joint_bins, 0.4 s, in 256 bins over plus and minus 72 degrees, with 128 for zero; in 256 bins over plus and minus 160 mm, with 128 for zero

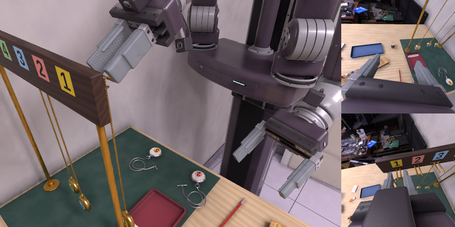R joints -40 26 18 68 -63 27 76, 603 153 429, 83 17 -53, 20 -98 0, 29. L joints 43 -9 63 115 125 51 9, 406 317 227, 85 -8 -53, -12 -99 -3, 94. Torso joints 820. Camera 723 440 551, -52 -65 -55, -78 63 0

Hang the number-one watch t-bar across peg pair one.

129 134 125 124 131 128 124 73 128 128 128 128 128 128 128 255 128
